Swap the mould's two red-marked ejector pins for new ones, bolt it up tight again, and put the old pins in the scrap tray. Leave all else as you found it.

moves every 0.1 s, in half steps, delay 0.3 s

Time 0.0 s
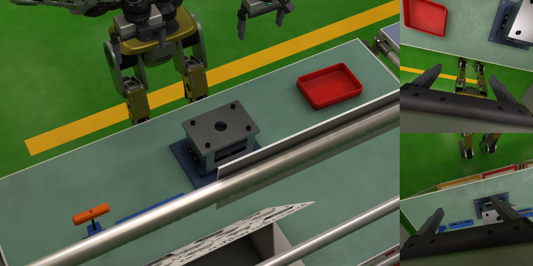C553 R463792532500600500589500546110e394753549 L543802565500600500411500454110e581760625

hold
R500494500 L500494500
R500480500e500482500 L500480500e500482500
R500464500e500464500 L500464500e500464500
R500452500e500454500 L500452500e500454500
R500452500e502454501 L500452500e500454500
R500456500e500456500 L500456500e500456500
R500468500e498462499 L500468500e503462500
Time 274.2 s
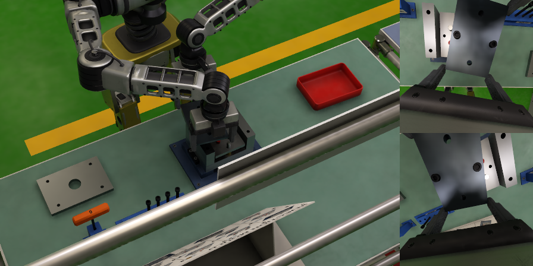C553 R507827485500600499596500526092e439774502 L498827520506597479404500473092e549757577

R412498500500532500500 L452498502500530500500
R413500501503530500500 L453500500499530502500
R416504501503528500500 L454504499499528502500
R423516502500524500500 L454514499499522502500
R429528501500518500500 L454528499499518502500
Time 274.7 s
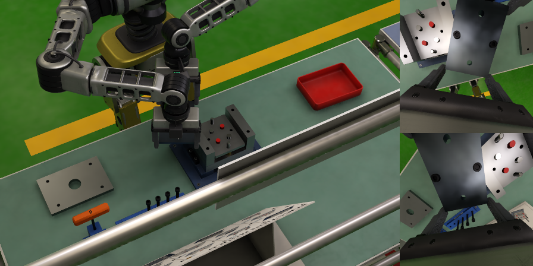C553 R484828485500600499600500497092e416774499 L485828521500598478400500502092e544760573

R439548502500512500500 L454548499499512502500e465520479
R448562501500508500500 L457562498499506502500
R457568501 L463568501
R466564500 L469564500
R477556502e482514506 L479556501
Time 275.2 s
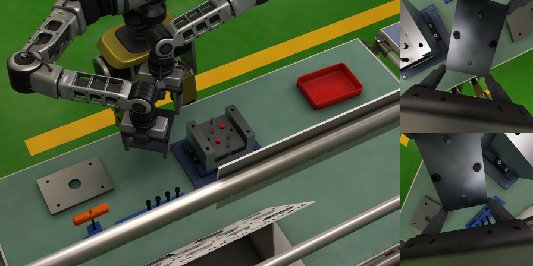C553 R465837485500600500598500479092e397778502 L473837520496598479402500520092e536764568

R486546501e493512502 L487546503
R496540502e504512498 L496540502
R499538502e501512498 L500538503
R499528502e504508498 L502528501
R499518502 L502518501
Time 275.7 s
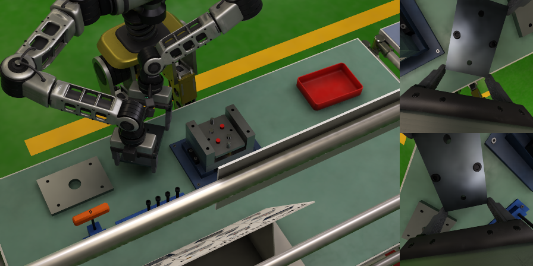C553 R459854485500600500598500478092e391784504 L466853520495598478402500521092e529773563

R500512503 L502512501
R502510501 L502510501
hold
R499500502
hold
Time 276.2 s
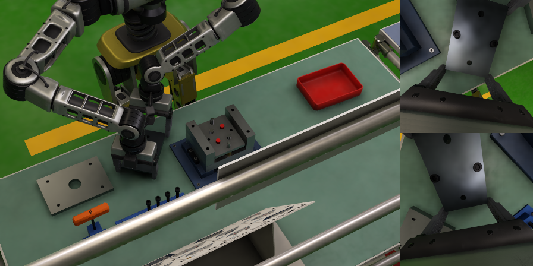C553 R459861485500600500598500478092e392787504 L466861520495598478402500521092e528777562

hold
R500496500 L500496500500500500500
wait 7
R500500500500500500518 L500500500500500500518
hold
R499500502
hold
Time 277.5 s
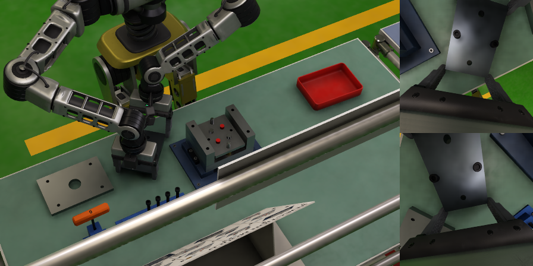C553 R459861485500600500598500478092e392787504 L466861520495598478402500521092e527778562

hold
hold
R500482500 L499482502
R500458500 L500462500
R500428500 L502434501
R499408502 L502414501500498500500
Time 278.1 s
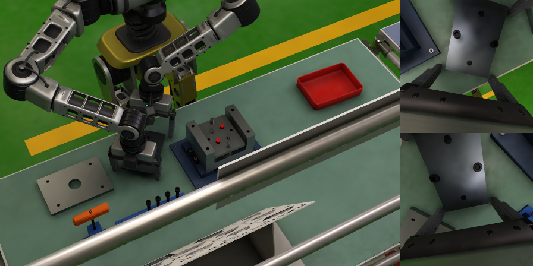C553 R459861485500600500598500478110e392787504 L466861520495598478402500521110e527778562

R500394500 L503400500503492500500
R499390502 L511396499506486502500
R499388507e498460506 L534406494509480502500
R499392517 L563424487510474503487
R495408537 L585452482510470503500
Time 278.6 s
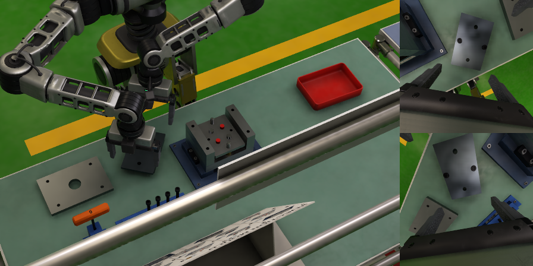C553 R459842485500600500598500478110e389781505 L467843520496598479402500519110e530768564

R491428555 L599478480510468503468
R491454552 L606494478512468502500
R493474541 L606498478512468502480
R497490523 L607498477510470500500
L606500478511470499480
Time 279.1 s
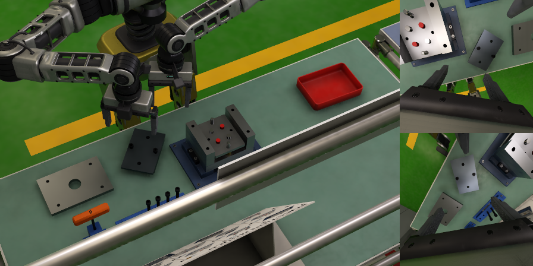C553 R457816492500600500598500478110e388773507 L484826517497599486400496494076e540762570

L593512481511468499500e519508508
L575526484510470498486
L543534492507476498500
L517536498506482499500
L503522500503490500500
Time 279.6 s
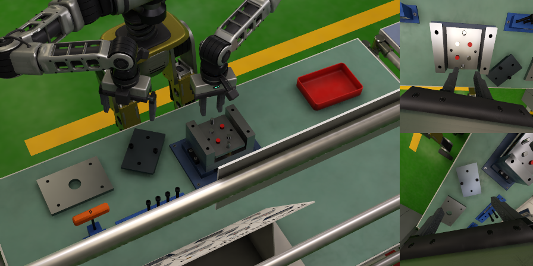C553 R456812498500600500598500478110e387772508 L509825511498600495405497469036e550765574

L500508500
hold
hold
hold
hold
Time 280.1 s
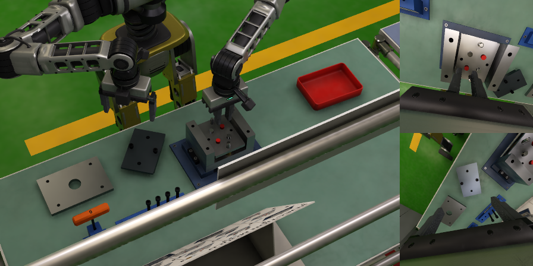C553 R456812498500600500598500478110e387772508 L517833510500600500412500453022e551769573

hold
L500514500
L498528499
L498534499500500497500
L501530498
L500520500
hold
L500502500
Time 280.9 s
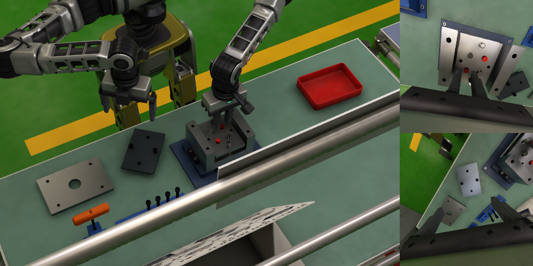C553 R456812498500600500598500478110e387772508 L517837510500600500412500453022e551771572

L500500500500500500478
hold
hold
hold
hold
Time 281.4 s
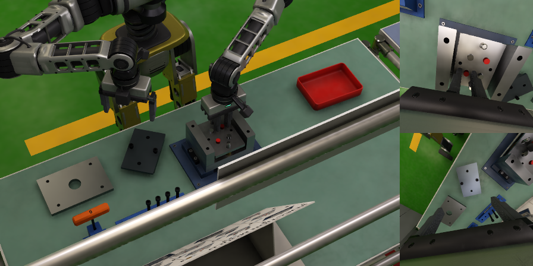C553 R456812498500600500598500478110e387772508 L517840510501600500412501453011e551772572

hold
L500482500
L500462500
L500448500
L500444500
L500442500
L503440500
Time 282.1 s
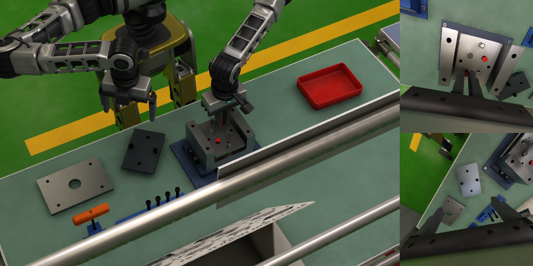C553 R456812498500600500598500478110e387772508 L517835510501600500412501453011e551770573

L516436508496500499500
L533436520493500496500
L560466537488500493500e554466557
L583500550484500492500e574476577
L595518558482500490500
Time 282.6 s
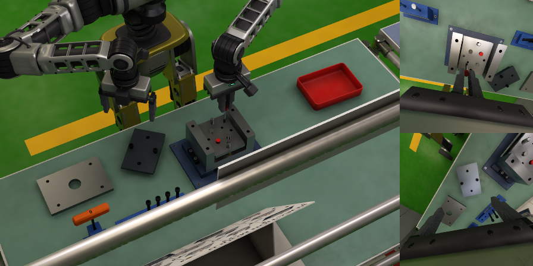C553 R456812498500600500598500478110e387772508 L519819511502600497412500453011e551763575

L594518559480500489500
L594520556480500489500
L593526551482500490500
L585548529482500490500
L573570506482500490500
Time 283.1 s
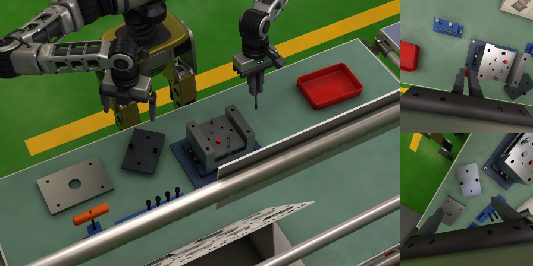C553 R456812498500600500598500478110e387772508 L541819524510598481412500453011e569758595

L552580481482500490500
L532578467480500489500e506534489
L518562468484500492500
L510542475488500493500
L506520487
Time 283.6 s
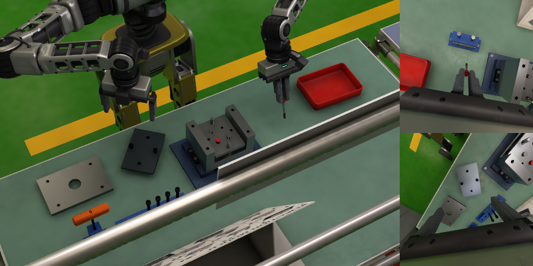C553 R456812498500600500598500478110e387772508 L560835527518592465412500453011e580767610

hold
hold
L500514500
L500528500
L497534503
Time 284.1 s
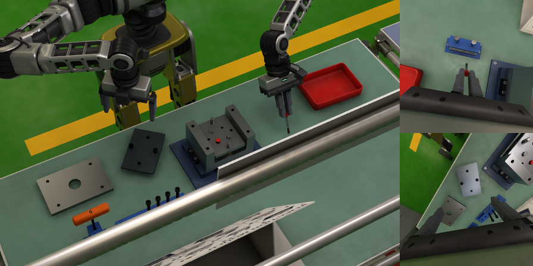C553 R456812498500600500598500478110e387772508 L563843523522588459412500453011e580771607

L495530509
L490526515
L489524520
L491528521
L493530518
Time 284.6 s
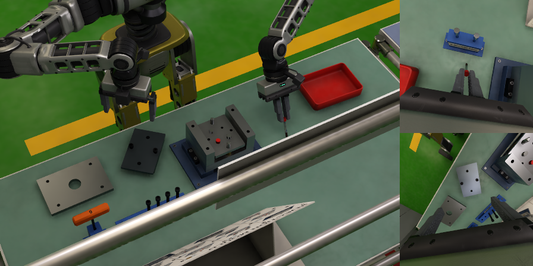C553 R456812498500600500598500478110e387772508 L562849524522588459412500453011e581774606

L493532515
L493530512
L495528509
L496526507
L497516503
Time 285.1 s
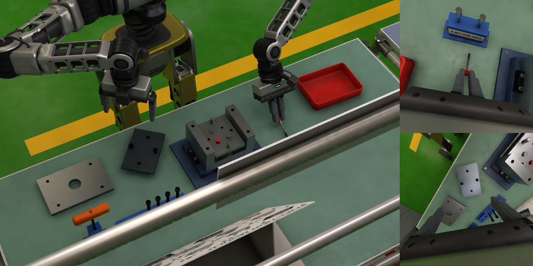C553 R456812498500600500598500478110e387772508 L560855528522588459412500453011e582777607

L499508502500500500510
hold
hold
hold
hold
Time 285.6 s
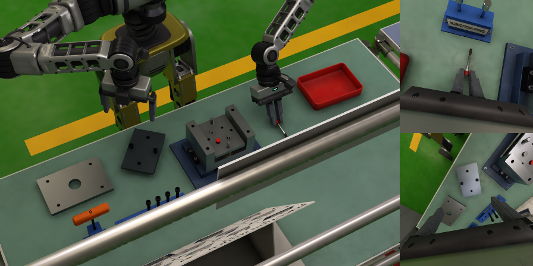C553 R456812498500600500598500478110e387772508 L559861530523588458412500453021e582780607

hold
L500480500
L500458500502500501500
L503432500506500505500e497456510
L508418494512498507500
L528418479520496511500
L545434462527496514500
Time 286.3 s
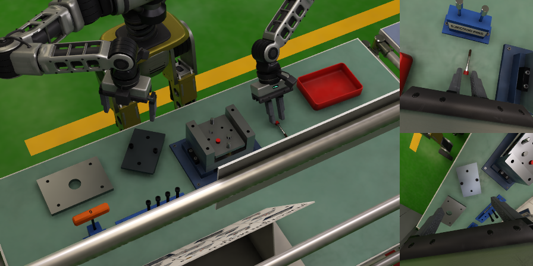C553 R456812498500600500598500478110e387772508 L559856530522588459412500453021e582778608

L559458447527498517500
L563482443526498516503
L559496447524498515500
L550500455521498512500
L543504463521498509500
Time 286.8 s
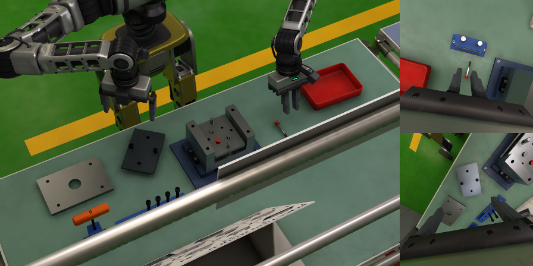C553 R456812498500600500598500478110e387772508 L568838523513596476413500451021e578770604

L533512470518498507500
L521520478513498506500
L512516489507498504500
L505506497502498501503
hold
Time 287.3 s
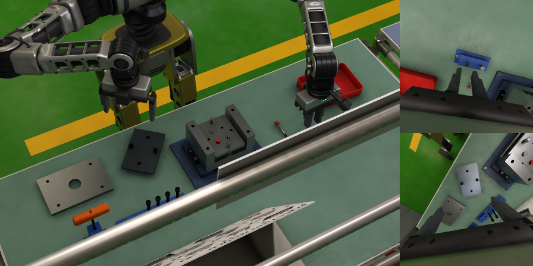C553 R456812498500600500598500478110e387772508 L580839511502600497414500450024e567777584

hold
L501500498
hold
hold
hold
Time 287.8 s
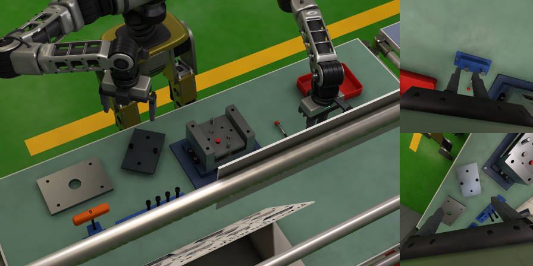C553 R456812498500600500598500478110e387772508 L581841510500600500414499449027e563781580

L500512500501500498500
L500524500
L498528499
L500524497
L498514499
L500506500
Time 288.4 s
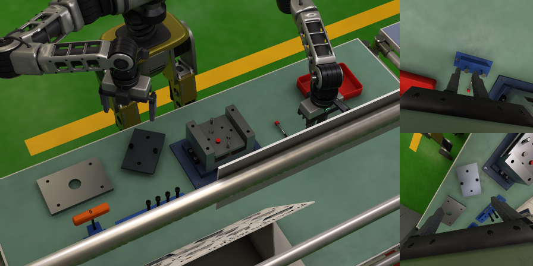C553 R456812498500600500598500478110e387772508 L581843510500600500414500449027e563782579

hold
L500502500500500500473
hold
L500500500
hold
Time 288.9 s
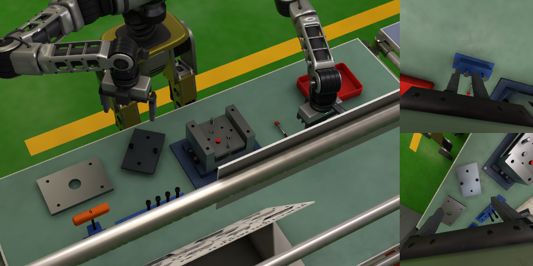C553 R456812498500600500598500478110e387772508 L581847510500600500414500449027e562784579

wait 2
L500482500
L500464500
L500450500500502500500
L500446500
L500436500
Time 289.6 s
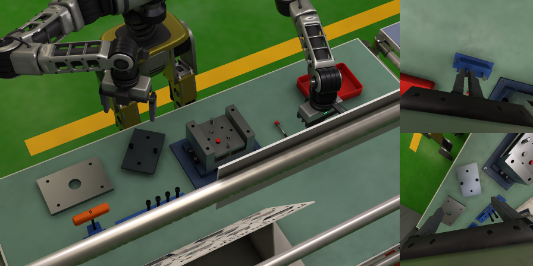C553 R456812498500600500598500478110e387772508 L581844510500600500414500449011e562783579

L497422500502502501500
L483410499
L462410499500502500500
L432438501
L405470502
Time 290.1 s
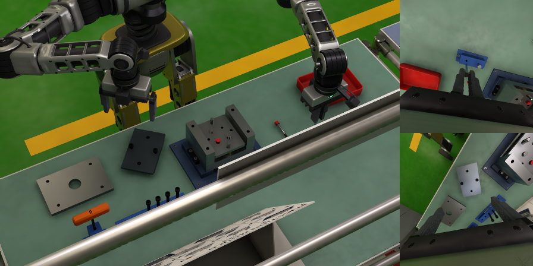C553 R456812498500600500598500478110e387772508 L580827510500600501413500450011e561776579

L391492501502502501500e497470510
L389498499
L389500499
L388500501499502502500
L388498501
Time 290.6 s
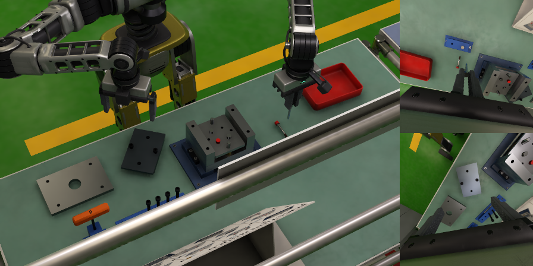C553 R456812498500600500598500478110e387772508 L558816510500600501413501451011e560765581

L388498501500502500500
L396500500
L408502499
L433506499500502503500
R500500500 L462512499
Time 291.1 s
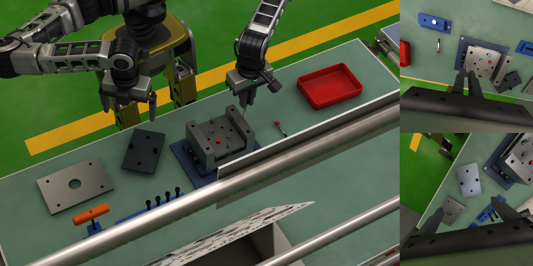C553 R456812498500600500598500478110e387772508 L529816510501600500412501453011e554761578

L484512500
hold
hold
hold
hold
